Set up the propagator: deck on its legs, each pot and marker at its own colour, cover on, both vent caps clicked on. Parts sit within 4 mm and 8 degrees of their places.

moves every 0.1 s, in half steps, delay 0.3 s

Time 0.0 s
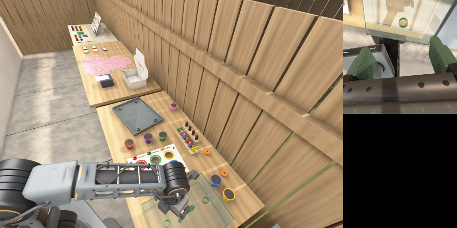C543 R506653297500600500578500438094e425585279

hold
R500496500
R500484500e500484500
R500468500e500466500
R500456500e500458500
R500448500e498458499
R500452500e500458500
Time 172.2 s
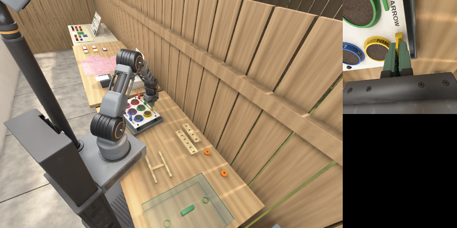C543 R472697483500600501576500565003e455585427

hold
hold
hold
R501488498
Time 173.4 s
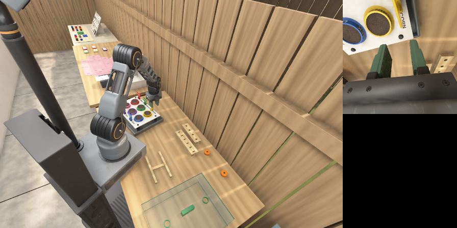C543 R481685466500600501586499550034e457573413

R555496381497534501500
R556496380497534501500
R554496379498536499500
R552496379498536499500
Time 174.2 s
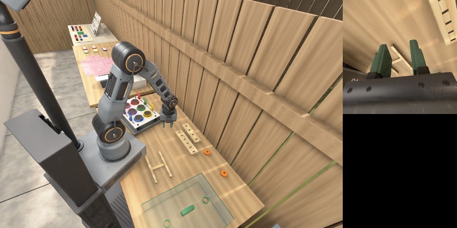C543 R506682414500600501600500499034e463564387

R534496374498536499500
R531496371497536501500
R529496370497536501500
R525496370498534499500
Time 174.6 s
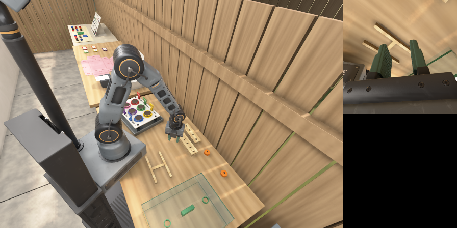C543 R514681387500600501596500472034e465563376

R520496370498534499500
R518494369497536501500
R516496369497536501500
R514496368498536499500
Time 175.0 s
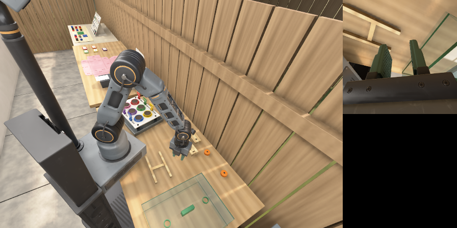C543 R520680359501600501585500447034e468564366

R512496367498534499500
R512496367497534501500
R513496370499534502500
R510496387499530502500
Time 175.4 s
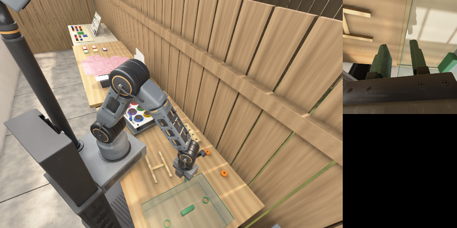C543 R524679330501600501568500427034e471567355

R507498415498522499500
R506498448498514499500
R505498477
hold
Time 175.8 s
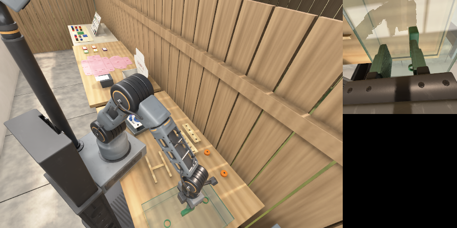C543 R526678307501600501550500414034e474572344

hold
R500522500
R500542500
R502548501
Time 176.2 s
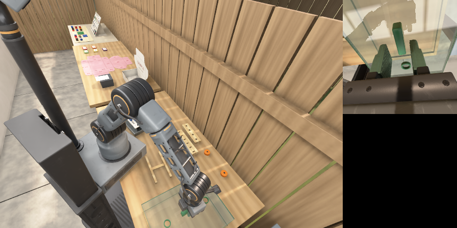C543 R526678304501600500548500412034e474573342

R502540501
R500524500
hold
hold
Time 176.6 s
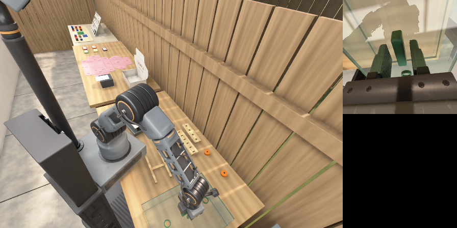C543 R527687304500600500548500412034e478577340

hold
R500500500500500500466
hold
hold
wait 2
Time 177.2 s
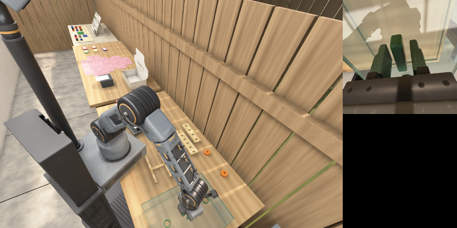C543 R526688304501600500548500412033e479578339

hold
hold
hold
R500488500
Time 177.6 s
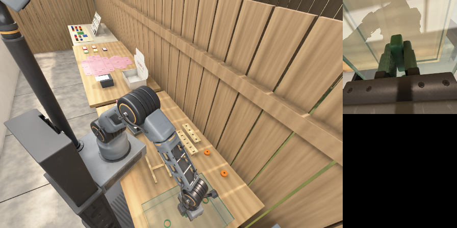C543 R526688304501600500548500412016e479578339

R499464502
R501432503
R500400507
R501388514498496499500
R500386523498494499500
R499390537500492500500
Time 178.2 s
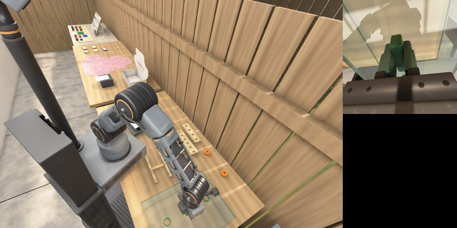C543 R526679304500600500548500412016e473572344

R499394548500488500500
R500404563501484498500
R498414576501482498500
R497428590500478500500
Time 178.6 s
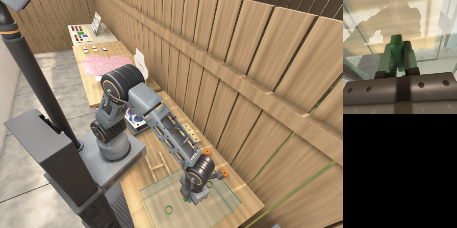C543 R526655311500600500553500415016e463564354

R498442599498476499500
R498458608500476500500
R497468610501474498500
R498476611501472498500
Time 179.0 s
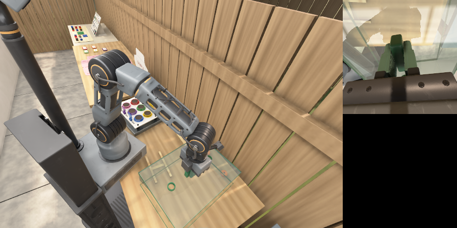C543 R525638328500600500565500424016e452559364

R497480613500472500500
R496482615502472501500
R494480615503472499500
R490480613501472498500
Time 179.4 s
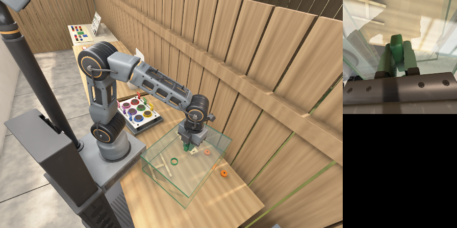C543 R524632353501600500579499439016e444558369

R484480612500472500500
R480480611502472501500
R475480611503472499500
R469480610501472498500
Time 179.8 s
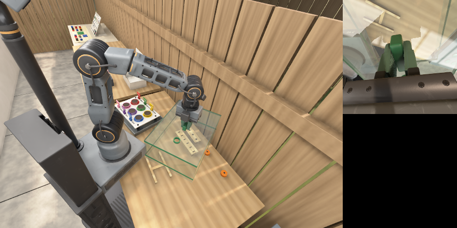C543 R522629377500600500590499457016e439558371

R461478607500470500500
R455478606502470501500
R450480603502470501500
R445480600503472499500
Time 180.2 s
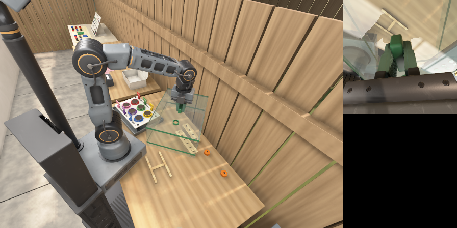C543 R515625401501600500597499478016e437558371

R439480597503472499500
R435478592502472501500
R430480589500470500500
R427480587500472500500
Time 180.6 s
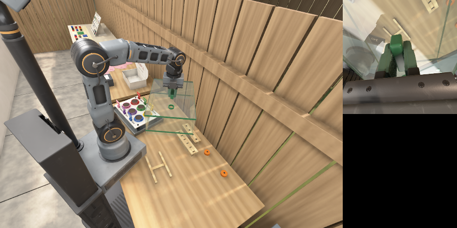C543 R503621423500600500600500500016e437558371

R422480584502472501500
R420480582502472501500
R418482581502472501500
R418486581502472501500
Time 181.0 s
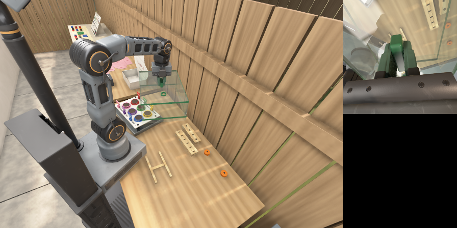C543 R487618441500600499598500522016e438558373

R418492579502474501500
R418506579502474501500
R421524576502474501500
R430548570500476500500
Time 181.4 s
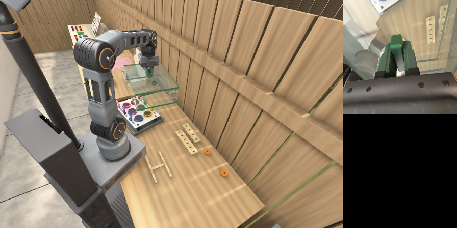C543 R469615458500600500591500542016e440558380

R441568560500480500500
R452586546502484501500
R463598534502488501500
R477606523500492500500
